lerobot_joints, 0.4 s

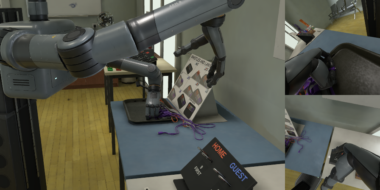R joints 79 49 -44 57 -88 107 -152, 589 -137 385, -62 24 -74, 78 15 -61, 96, tips 17 -13 122, 29 106 123, 6 107 125, -18 107 121. L joints -14 66 -4 106 102 -71 -79, 377 377 4, -2 -3 -100, -13 99 -3, 0, tips 17 -32 107, 25 -55 109, 6 -43 72, -13 -40 64. Torso joints 658. Base. Camera 598 -974 558, -18 94 -30, 98 18 -1
{"right_j1.pos": 79.5, "right_j2.pos": 49.0, "right_j3.pos": -43.8, "right_j4.pos": 57.1, "right_j5.pos": -88.2, "right_j6.pos": 107.0, "right_j7.pos": -151.8, "right_grip.pos": 100, "right_thumb_x.pos": 16.8, "right_thumb_y.pos": -12.7, "right_thumb_z.pos": 121.9, "right_index_x.pos": 29.1, "right_index_y.pos": 106.0, "right_index_z.pos": 123.5, "right_middle_x.pos": 5.6, "right_middle_y.pos": 106.9, "right_middle_z.pos": 124.6, "right_ring_x.pos": -18.0, "right_ring_y.pos": 106.8, "right_ring_z.pos": 121.1, "left_j1.pos": -13.8, "left_j2.pos": 66.5, "left_j3.pos": -3.7, "left_j4.pos": 106.5, "left_j5.pos": 101.9, "left_j6.pos": -71.3, "left_j7.pos": -79.3, "left_grip.pos": 0, "left_thumb_x.pos": 17.1, "left_thumb_y.pos": -32.4, "left_thumb_z.pos": 107.0, "left_index_x.pos": 24.7, "left_index_y.pos": -54.8, "left_index_z.pos": 108.5, "left_middle_x.pos": 5.6, "left_middle_y.pos": -43.4, "left_middle_z.pos": 72.1, "left_ring_x.pos": -13.1, "left_ring_y.pos": -40.0, "left_ring_z.pos": 63.5, "t1.pos": 657.7, "forward.pos": 0.0, "left.pos": 0.0, "turn_left.pos": 0.0}

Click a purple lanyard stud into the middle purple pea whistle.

{"right_j1.pos": 79.5, "right_j2.pos": 49.0, "right_j3.pos": -43.8, "right_j4.pos": 57.0, "right_j5.pos": -88.3, "right_j6.pos": 106.9, "right_j7.pos": -151.9, "right_grip.pos": 100, "right_thumb_x.pos": 16.8, "right_thumb_y.pos": -12.6, "right_thumb_z.pos": 122.0, "right_index_x.pos": 29.1, "right_index_y.pos": 105.9, "right_index_z.pos": 123.5, "right_middle_x.pos": 5.6, "right_middle_y.pos": 106.9, "right_middle_z.pos": 124.6, "right_ring_x.pos": -18.0, "right_ring_y.pos": 106.8, "right_ring_z.pos": 121.1, "left_j1.pos": -24.4, "left_j2.pos": 66.6, "left_j3.pos": 2.4, "left_j4.pos": 112.8, "left_j5.pos": 100.3, "left_j6.pos": -63.0, "left_j7.pos": -71.8, "left_grip.pos": 0, "left_thumb_x.pos": 18.3, "left_thumb_y.pos": -35.8, "left_thumb_z.pos": 106.2, "left_index_x.pos": 24.7, "left_index_y.pos": -51.9, "left_index_z.pos": 107.0, "left_middle_x.pos": 5.6, "left_middle_y.pos": -43.5, "left_middle_z.pos": 68.1, "left_ring_x.pos": -13.2, "left_ring_y.pos": -40.0, "left_ring_z.pos": 58.9, "t1.pos": 657.8, "forward.pos": 0.0, "left.pos": 0.0, "turn_left.pos": 0.0}
